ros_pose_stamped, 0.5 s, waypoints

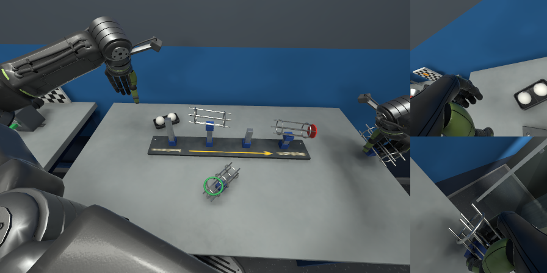R 662 -381 916, -5 -3 -100, 57 -82 0, 23, tips 16 25 124, 20 64 126, 4 63 125, -12 57 121, -28 64 109. L 428 449 1062, -6 0 -100, -58 -82 4, 51, tips 15 -14 124, 22 -79 126, 4 -80 126, -13 -79 121, -27 -82 109. Base. Camera 96 32 1385, 60 27 -75, 40 -91 0
right_pose: {position: {x: 0.6618, y: -0.3806, z: 0.9165}, orientation: {x: 0.955, y: 0.296, z: -0.026, w: 0.007}}
right_gripper: {position: 0.0234}
right_thumb: {thumb_x: 0.0159, thumb_y: 0.0251, thumb_z: 0.1243}
right_index: {index_x: 0.0203, index_y: 0.0639, index_z: 0.1261}
right_middle: {middle_x: 0.0038, middle_y: 0.0631, middle_z: 0.1250}
right_ring: {ring_x: -0.0122, ring_y: 0.0568, ring_z: 0.1215}
right_little: {little_x: -0.0279, little_y: 0.0637, little_z: 0.1092}
left_pose: {position: {x: 0.4282, y: 0.4493, z: 1.0622}, orientation: {x: 0.953, y: -0.302, z: -0.027, w: 0.011}}
left_gripper: {position: 0.0508}
left_thumb: {thumb_x: 0.0153, thumb_y: -0.0137, thumb_z: 0.1243}
left_index: {index_x: 0.0215, index_y: -0.0792, index_z: 0.1258}
left_middle: {middle_x: 0.0041, middle_y: -0.0799, middle_z: 0.1257}
left_ring: {ring_x: -0.0126, ring_y: -0.0795, ring_z: 0.1215}
left_little: {little_x: -0.0274, little_y: -0.0818, little_z: 0.1092}
base: {forward: 0.0000, left: 0.0000, turn_left: 0.000}

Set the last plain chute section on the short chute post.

right_pose: {position: {x: 0.6283, y: -0.2762, z: 1.0002}, orientation: {x: 0.880, y: 0.474, z: -0.023, w: 0.007}}
right_gripper: {position: 0.0085}
right_thumb: {thumb_x: 0.0164, thumb_y: 0.0437, thumb_z: 0.1190}
right_index: {index_x: 0.0200, index_y: 0.0509, index_z: 0.1222}
right_middle: {middle_x: 0.0041, middle_y: 0.0592, middle_z: 0.1234}
right_ring: {ring_x: -0.0121, ring_y: 0.0567, ring_z: 0.1215}
right_little: {little_x: -0.0276, little_y: 0.0625, little_z: 0.1090}
left_pose: {position: {x: 0.4277, y: 0.4496, z: 1.0624}, orientation: {x: 0.953, y: -0.302, z: -0.027, w: 0.011}}
left_gripper: {position: 0.0513}
left_thumb: {thumb_x: 0.0154, thumb_y: -0.0138, thumb_z: 0.1243}
left_index: {index_x: 0.0216, index_y: -0.0799, index_z: 0.1257}
left_middle: {middle_x: 0.0041, middle_y: -0.0804, middle_z: 0.1256}
left_ring: {ring_x: -0.0126, ring_y: -0.0796, ring_z: 0.1215}
left_little: {little_x: -0.0281, little_y: -0.0811, little_z: 0.1091}
base: {forward: 0.0000, left: 0.0001, turn_left: 0.000}
